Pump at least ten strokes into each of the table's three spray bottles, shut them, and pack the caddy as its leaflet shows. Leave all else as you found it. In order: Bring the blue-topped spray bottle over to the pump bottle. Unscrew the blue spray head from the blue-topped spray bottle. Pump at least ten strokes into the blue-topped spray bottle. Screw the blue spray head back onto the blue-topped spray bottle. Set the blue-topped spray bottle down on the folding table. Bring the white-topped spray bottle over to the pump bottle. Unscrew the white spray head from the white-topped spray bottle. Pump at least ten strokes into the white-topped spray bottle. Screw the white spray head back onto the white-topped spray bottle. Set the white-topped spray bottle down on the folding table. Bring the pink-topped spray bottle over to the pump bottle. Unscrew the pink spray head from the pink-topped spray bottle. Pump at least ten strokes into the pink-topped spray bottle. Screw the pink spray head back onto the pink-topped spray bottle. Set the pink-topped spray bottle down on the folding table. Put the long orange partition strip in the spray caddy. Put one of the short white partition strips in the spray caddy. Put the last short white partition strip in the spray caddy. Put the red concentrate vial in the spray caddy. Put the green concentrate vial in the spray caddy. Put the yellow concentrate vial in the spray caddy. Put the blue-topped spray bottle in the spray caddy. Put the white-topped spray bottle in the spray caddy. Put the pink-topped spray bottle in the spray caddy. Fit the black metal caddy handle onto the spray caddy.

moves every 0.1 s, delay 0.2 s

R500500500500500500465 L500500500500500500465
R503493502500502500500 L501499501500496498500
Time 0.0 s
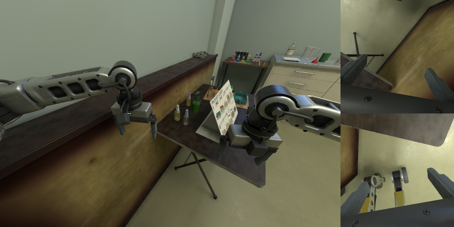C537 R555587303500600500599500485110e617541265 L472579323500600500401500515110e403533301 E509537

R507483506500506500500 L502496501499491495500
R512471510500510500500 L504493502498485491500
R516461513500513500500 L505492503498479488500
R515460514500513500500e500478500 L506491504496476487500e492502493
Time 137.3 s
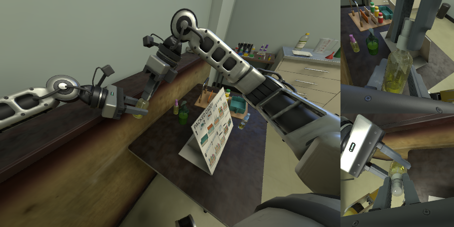C541 R478552328448585488531532589021e567543319 L477564328581551530532504405038e387541256 E481541

hold
R500500500490515497500
R500500500481530494500
R500500500477538493500
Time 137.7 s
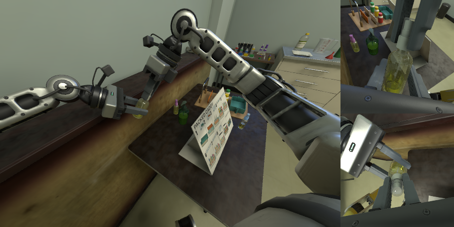C541 R478552328448585488534534588021e567543319 L477564328581551530532504405038e387541256 E481541

R500500500475541493500
R500501500474542494500
R500501500473543494500
R500500500473543493500
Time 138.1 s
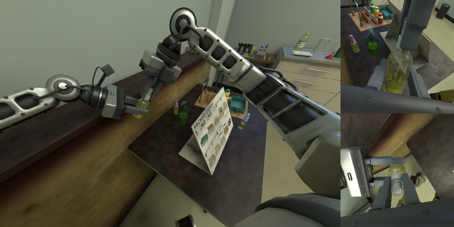C541 R478552328449585488577551538021e567542320 L477564328581551530532504405038e387541256 E481541

R500500500474543493500
R500500499474542494500
R500500499474542494500
R500500500474543494500
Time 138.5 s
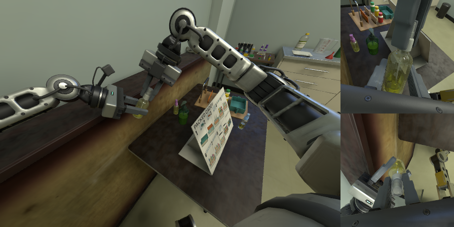C541 R478552328450585487582543463021e567541320 L477564328580552529532504405038e387541256 E481541

R500500500474543494500e503494500
R500500500474543494500
R500500500474543494500
R500500500474543494500
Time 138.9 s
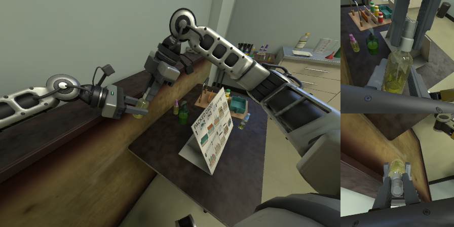C541 R479552328450585487541511409021e568539319 L477564328580552529532504405038e387541256 E481541

R500500500474543494500 L500499500500500500500
R500500500474543494500
R500500500474543494500
R500501500475543493500 L500500500
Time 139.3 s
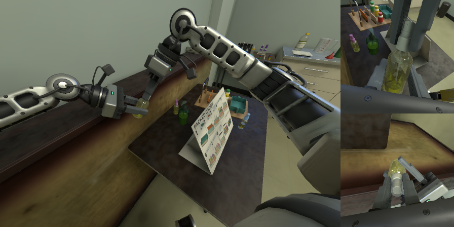C541 R478552328449585487477472407021e569537319 L477563328580552529532504405038e387540256 E481541

R500501500475543493500
R500501500475544494500
R500500500475544493500
R500500500474543493500
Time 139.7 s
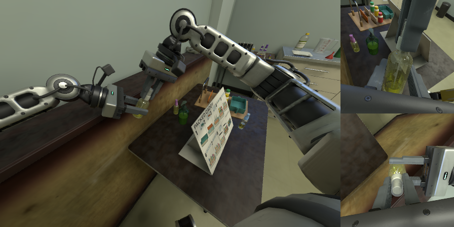C541 R478552328449585487426449457021e570536319 L477564328580552529532505405038e387541256 E481541

R499500500474543494500
R500501500475543493500
R500501500475543493500
R500501500475543493500
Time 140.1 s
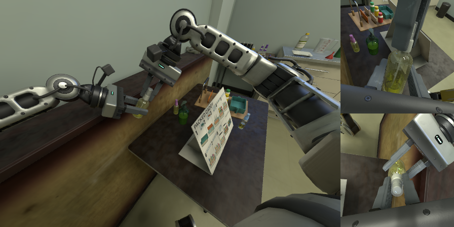C541 R478552328449585487417455532021e571534319 L477563328580552529532505405038e387541256 E481541

R500500500475543493500
R500500500476540493500
R500501500479535494500
R500501500488521496500
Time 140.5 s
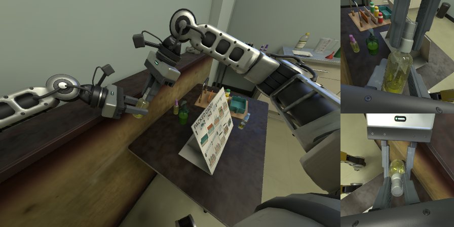C541 R478552328449585487454486588021e571532319 L477563328581551529532505405038e387541256 E481541

R500500500496507498500
hold
hold
hold
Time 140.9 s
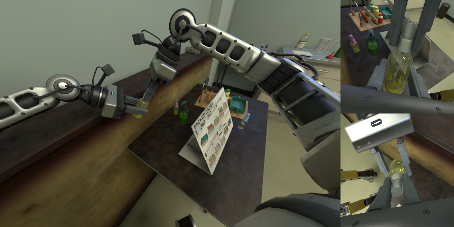C541 R478552328449585487478502598021e572531319 L477563328581551529532504405038e387541256 E481541

hold
hold
hold
hold
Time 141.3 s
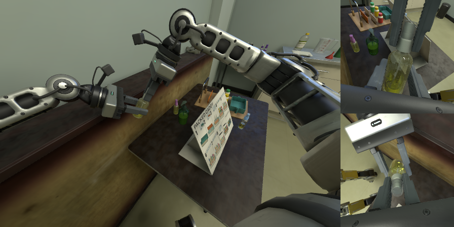C541 R478552328449585487478501598021e572531319 L477563328581551530532504405038e387541256 E481541

R500500500500500500513
hold
hold
hold
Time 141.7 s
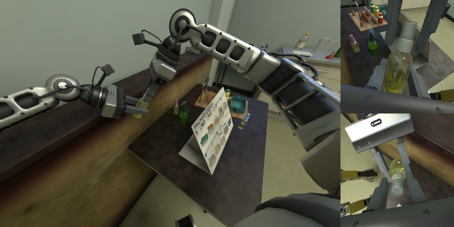C541 R478552328449585487478501598034e572531319 L477563328580552529532504405038e387541256 E481541

R500500500501498500500
R500500500509485502500
R500500500518470505500
R500500499523461506500
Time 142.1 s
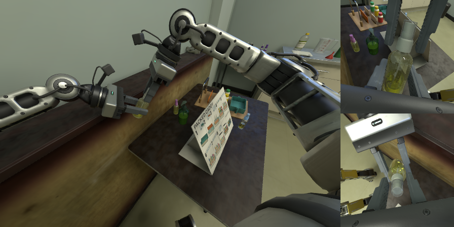C541 R478552328449585487474499596034e572531319 L477563328580552529532504405038e387541256 E481541

R500500500526457506500
R500500500527456506500
R500500500526456506500
R500500500526456507500
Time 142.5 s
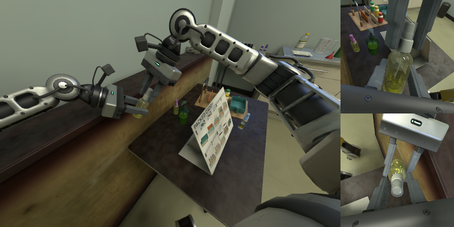C541 R478552328449585487427465559034e571533319 L477563328580552529532504405038e387541256 E481541

R500500500526456507500
R500500500527456507500
R500500500527455507500
R500501500527455506500
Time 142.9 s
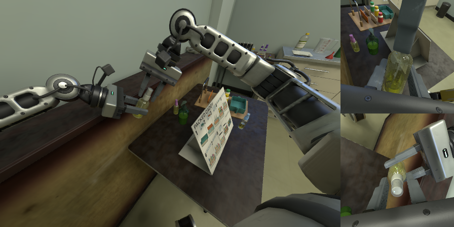C541 R478552328449585487416448485034e570535319 L477563328580552529532504405038e387541256 E481541

R500500500526456506500
R500500500526456506500
R500500500527456507500e500500500
R500500500526456507500
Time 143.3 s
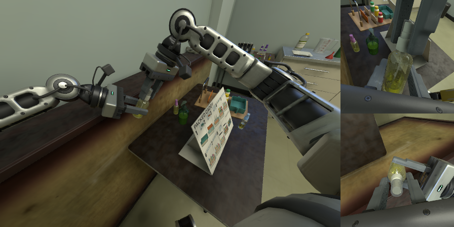C541 R478552328450585487455461419034e569537319 L477563328580552529532504405038e387541256 E481541

R500500500526456507500
R500500500526455507500
R500500500527455506500
R500500500527456506500
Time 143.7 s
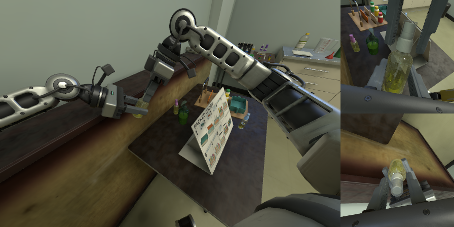C541 R478552328449585487521498402034e569538319 L477563328580552529532504405038e387540256 E481541

R500500500526456507500
R500500500526456507500
R500500500526456506500
R500500500525459506500
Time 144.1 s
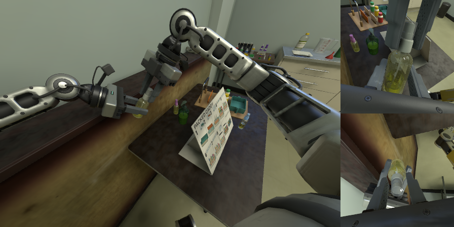C541 R478552328449585487574536444034e568540319 L477563328580552529532504405038e387540256 E481541

R500500500521464505500
R500500500513479503500
R500500500504493501500
hold
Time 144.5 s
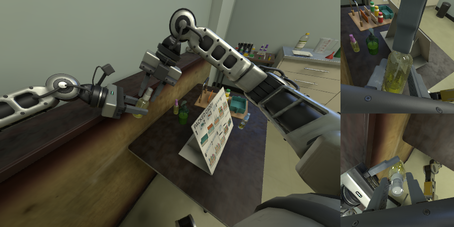C541 R478552328449585487585552506034e567541320 L477563328580552529532504405038e387540256 E481541

R500500500500500500500
hold
hold
R500500500500500500466
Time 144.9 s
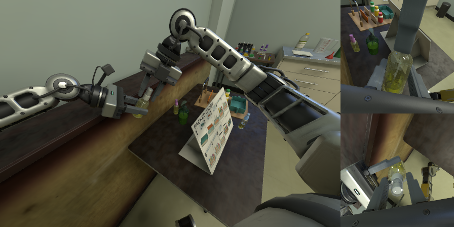C541 R478552328449585487585552510034e567541319 L477563328580552529532504405038e387540256 E481541

hold
hold
hold
R500500500496506499500
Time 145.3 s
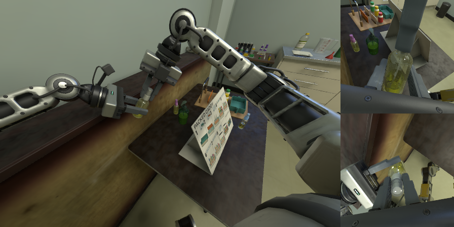C541 R478552328449585487585552510021e567541319 L477563328580552529532504405038e387540256 E481541

R500500500488520497500
R500500500481533495500
R500500500476541494500
R500500500474544494500
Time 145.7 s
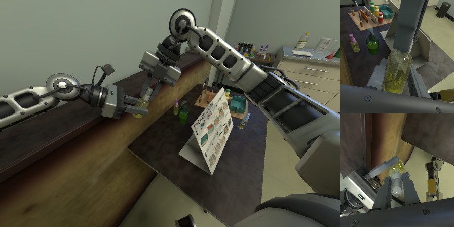C541 R478552328449585487586549486021e567541320 L477563328580552529532504405038e387540256 E481541

R500500500474544494500
R500500500474544494500
R500500500473544493500
R500500500473544493500
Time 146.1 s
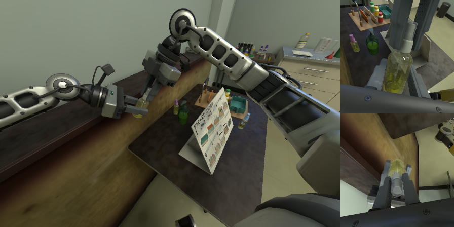C541 R478552328449585487557523421021e568540320 L477563328580552529532504405038e387540256 E481541

R500500500474545494500
R500500500474545494500
R500500500473544493500
R500500500473544493500
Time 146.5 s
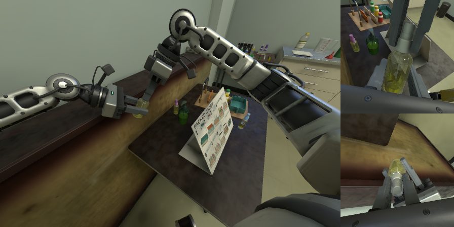C541 R478552328449585488494482402021e569538319 L477563328580552529532505405038e387540256 E481541

R500500500474544493500
R500500499474544494500
R500500499474545494500
R500500500473545493500e502492500
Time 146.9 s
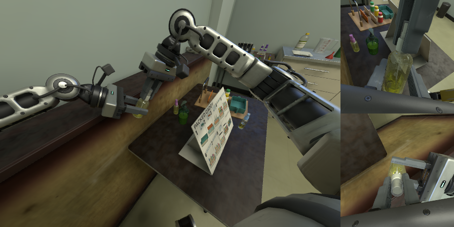C541 R478553328449585487435453441021e569537319 L477563328580552529532504405038e387540256 E481541

R500500500473544493500
R500500500473544494500
R500500499474544494500
R500500499474544493500
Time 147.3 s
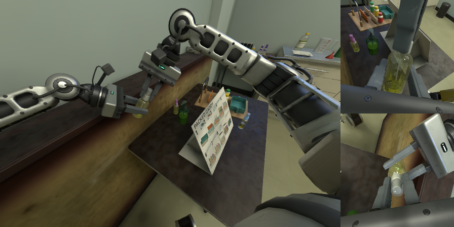C541 R478552328449585487414451515021e570534319 L477563328580552529532504405038e387540256 E481541

R500500500473545493500
R500500501473545494500
R500500501475542494500
R500500500480533495500
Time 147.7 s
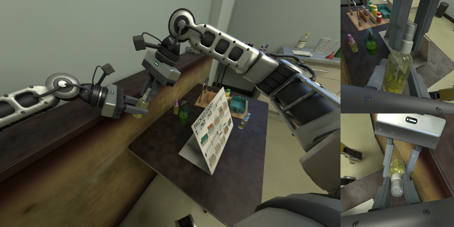C541 R478552328449585487443478580022e571532319 L477563328581552528531503405038e388541256 E481541

R500500500489519498500
hold
hold
R500500500499501499500
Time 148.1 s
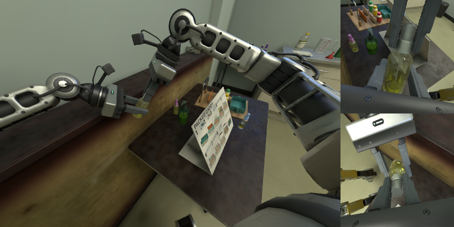C541 R478552328449585487477501597021e572531319 L477563328581552528531504405038e388541257 E481541

hold
hold
hold
hold
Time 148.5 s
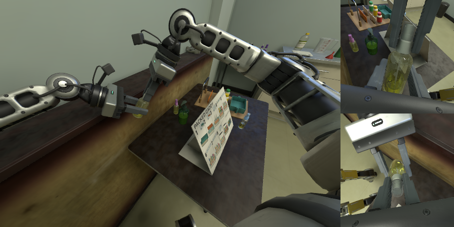C541 R478552328449585487477501597021e572531319 L477563328581552528531504405038e388541257 E481541

hold
hold
L500500501501499500537
hold
